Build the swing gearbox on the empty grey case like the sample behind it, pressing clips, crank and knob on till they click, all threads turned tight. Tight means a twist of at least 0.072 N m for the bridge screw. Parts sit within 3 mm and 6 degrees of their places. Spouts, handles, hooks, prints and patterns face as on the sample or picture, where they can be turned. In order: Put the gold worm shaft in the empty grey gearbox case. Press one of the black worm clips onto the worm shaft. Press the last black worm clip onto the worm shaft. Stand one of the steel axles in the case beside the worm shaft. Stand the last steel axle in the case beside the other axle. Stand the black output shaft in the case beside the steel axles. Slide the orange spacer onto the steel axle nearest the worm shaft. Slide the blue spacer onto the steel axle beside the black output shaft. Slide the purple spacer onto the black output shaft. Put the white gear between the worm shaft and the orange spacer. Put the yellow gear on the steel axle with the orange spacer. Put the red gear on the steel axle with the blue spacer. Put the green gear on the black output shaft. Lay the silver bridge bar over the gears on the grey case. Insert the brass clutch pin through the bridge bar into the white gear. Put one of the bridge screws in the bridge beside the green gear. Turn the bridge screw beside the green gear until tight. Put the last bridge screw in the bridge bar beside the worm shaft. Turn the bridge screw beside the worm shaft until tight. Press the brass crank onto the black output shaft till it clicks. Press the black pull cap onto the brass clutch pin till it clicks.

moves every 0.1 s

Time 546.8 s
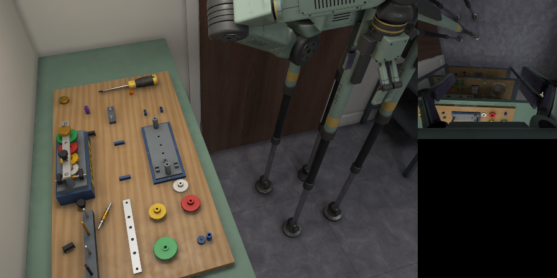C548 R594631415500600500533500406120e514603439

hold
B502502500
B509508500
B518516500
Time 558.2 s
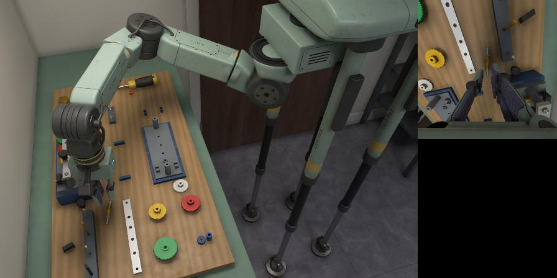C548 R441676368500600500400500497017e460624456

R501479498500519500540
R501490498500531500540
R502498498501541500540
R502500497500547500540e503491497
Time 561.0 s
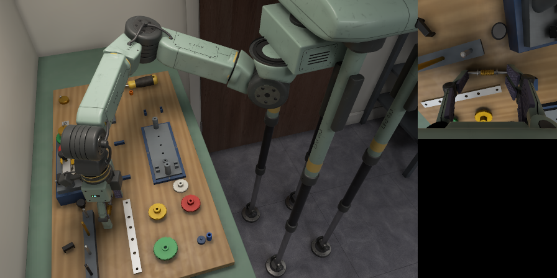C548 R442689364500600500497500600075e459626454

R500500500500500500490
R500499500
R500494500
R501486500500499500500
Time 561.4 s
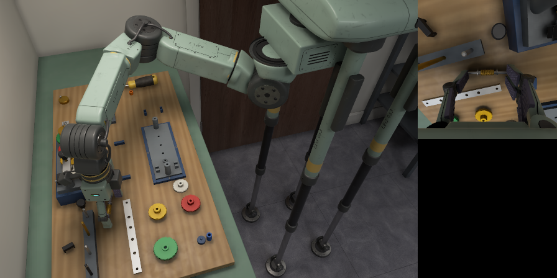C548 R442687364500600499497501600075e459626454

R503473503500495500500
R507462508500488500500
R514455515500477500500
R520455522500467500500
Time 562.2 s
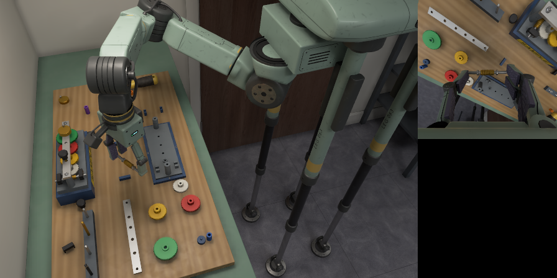C548 R458659381499600499419499558075e464619468

R530499532501451499500e508508528
R530502531501451499500e511504530
R528509528501455499500e513501529
R525518525501460499500e511508527
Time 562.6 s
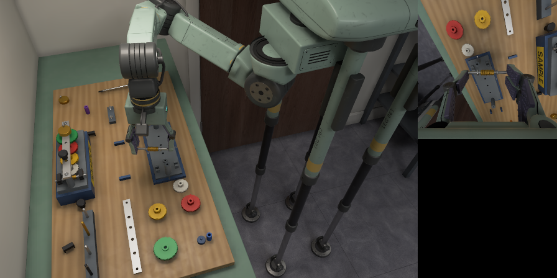C548 R470662394499600500400499494075e468622480

R518528518500471499500e510508522
R511535511500482499500e506510516
R505537505500491500500e502512510
R502535501
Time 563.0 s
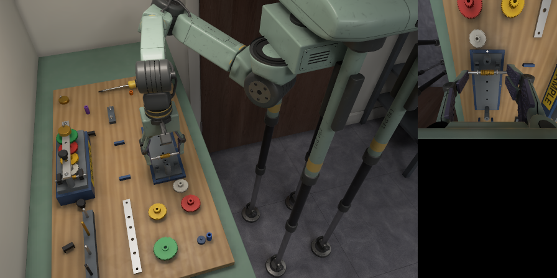C548 R474676398500600500404500471075e471626488

R500525500500500500500
R500515500
R500507499
hold
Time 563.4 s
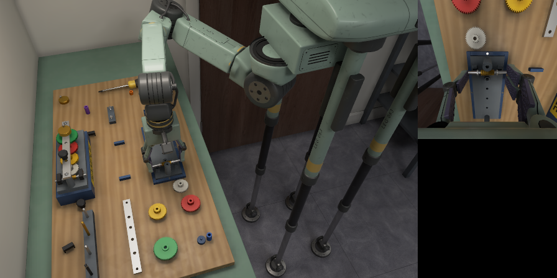C548 R474682398500600500404500471075e470630488

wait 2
R500500500
R500501500
R501502499
R501504499
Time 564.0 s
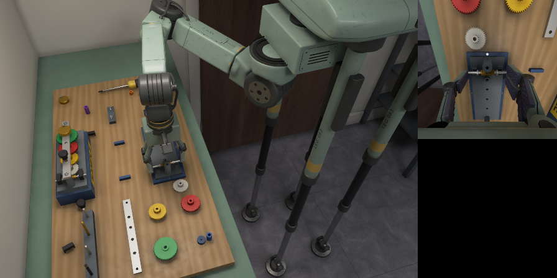C548 R474683398500600500404500471075e470630488

R500505500
R500506500
R500506500
R500505500500500500500
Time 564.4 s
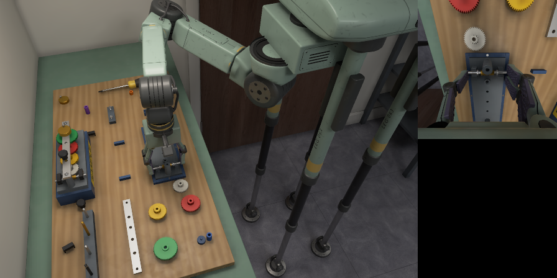C548 R474685398500600500404500472075e470631488

R500503500
hold
hold
R500500500500500500510
R500500500500500500507
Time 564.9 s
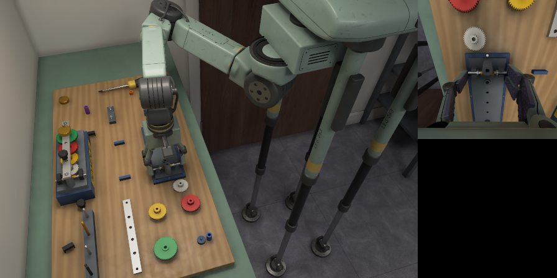C548 R474685398500600500404500472077e470631488

hold
hold
R500498500
R500492500
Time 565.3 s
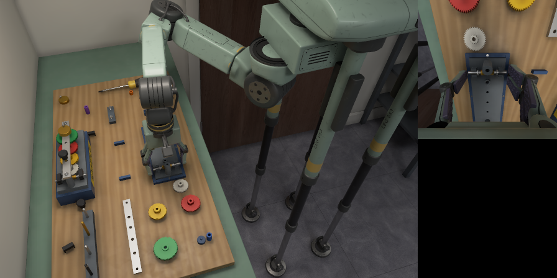C548 R474684398500600500404500472082e470631488

R499481500
R499469499
R495462495500499500460
R489462488500497500460
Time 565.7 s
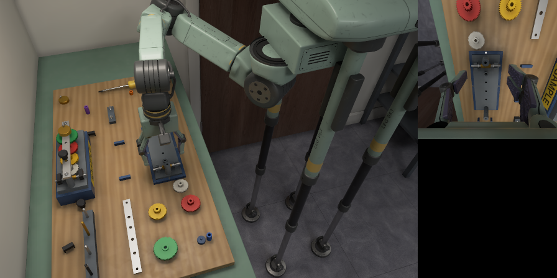C548 R473671396500600499404500471080e471626487

R480470479500496500460
R472483471501495500460
R466494464501494500500
R462499460500494500500
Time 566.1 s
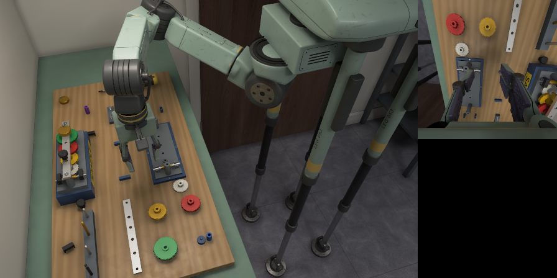C548 R461665383501600500407501463049e466622474

R460500458499493500500
R459501457499493501500
R458501456500493501500
R459501457500493501500
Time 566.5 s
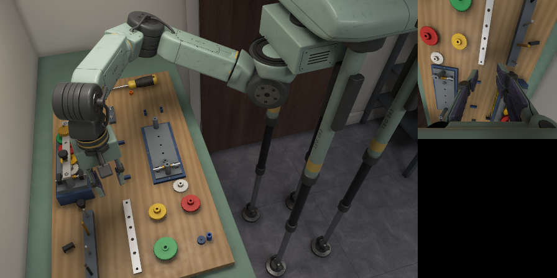C548 R444664365501600501411501455038e460623454

R459501457499493501500
R459502457499493502500
R462502460500493502500
R466501465500494501500
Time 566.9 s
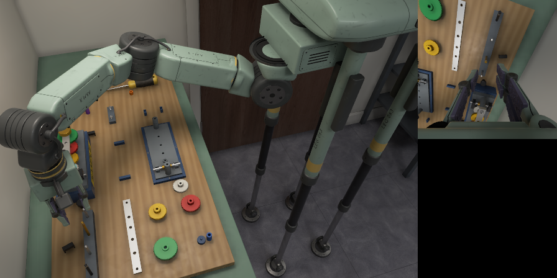C548 R430664350501600500415501447038e459624432

R474501473499495501500
R482501482499497502500
R490501490
R495501496
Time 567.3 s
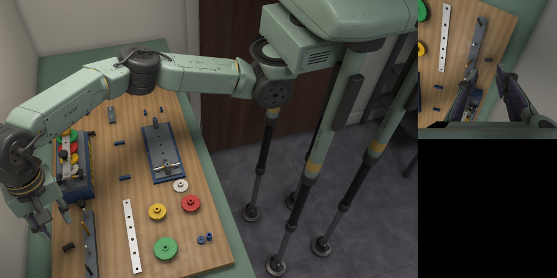C548 R422664341500600500418500443038e461625420

R498504499
R499510500
R500518500
R500525500
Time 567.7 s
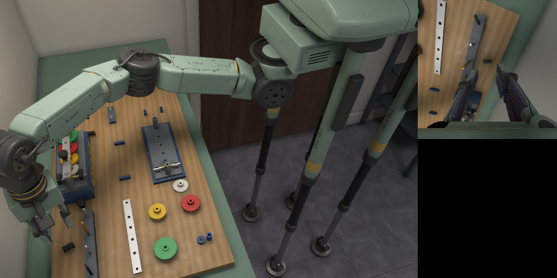C548 R422670341500600500418500443038e460627421

R500526500
R500520500
R500511500
R500504500
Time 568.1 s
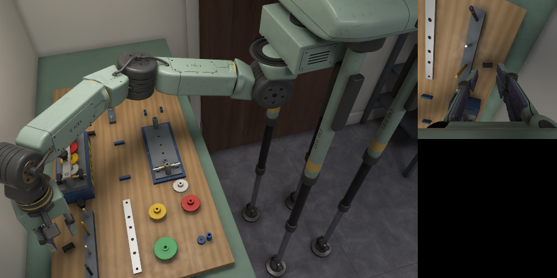C548 R422677341500600500418500443038e459631422

hold
hold
R500505500500499500500
R500510500500498500500
R499518500500498499500
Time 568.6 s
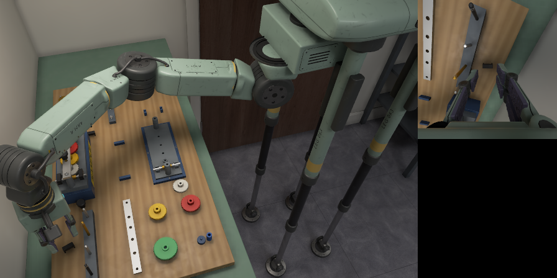C548 R422679341500600500419500442038e459632423

R499522500
R500519500
R500513500
R500506500
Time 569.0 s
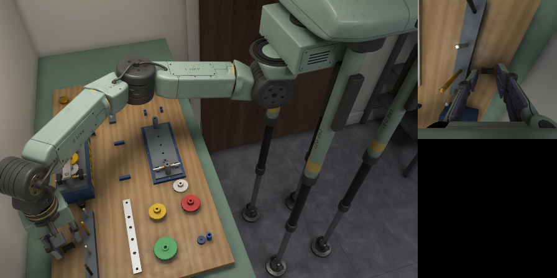C548 R421687341501600500419500441038e458636423

R500503500500499500474
hold
hold
hold
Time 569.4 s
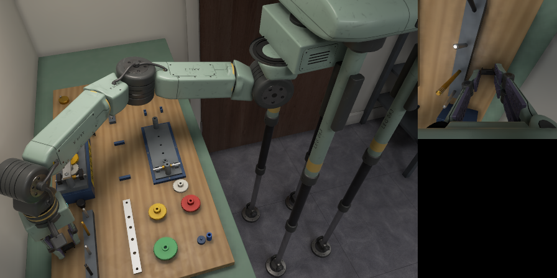C548 R421687341501600500420500440025e458636423

hold
hold
hold
hold
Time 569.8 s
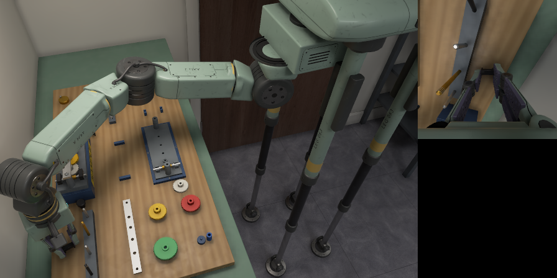C548 R421687341501600500420500440024e458636423

R500499500
R500494500
R500486500
R500474500
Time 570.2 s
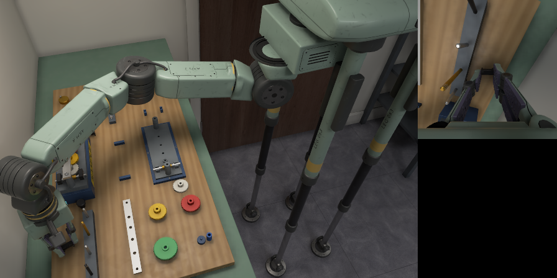C548 R421685341501600500420500440024e458635423

R501463500500501500500
R504456504501504500500
R509453510501509500500
R519453519501518499500
